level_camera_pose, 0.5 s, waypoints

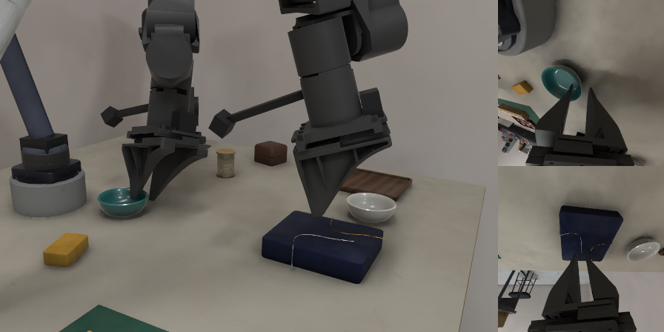R 83 201 501, 29 95 -7, 18 1 98, 15. L -148 246 644, -6 93 -36, 71 29 64, 28. Camera 267, 1 30 95, 100 -3 0
R521550375529595493518501598015 L463562411494593464571529564028

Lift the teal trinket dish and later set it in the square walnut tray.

R521550375529595493518502598015 L463562411494593464571529564000
